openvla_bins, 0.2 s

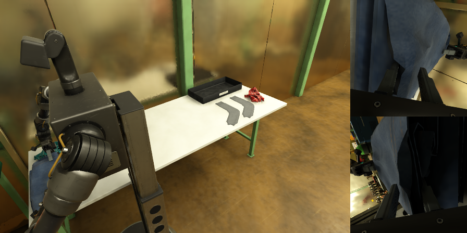R -775 277 1293, 48 79 -37, -20 51 83, 36. L -622 404 1076, -41 5 91, -32 -94 -9, 36. Base. Camera 964, -7 -84 -54

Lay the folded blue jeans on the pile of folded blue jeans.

128 126 126 128 128 128 103 128 126 127 128 129 128 102 128 128 128
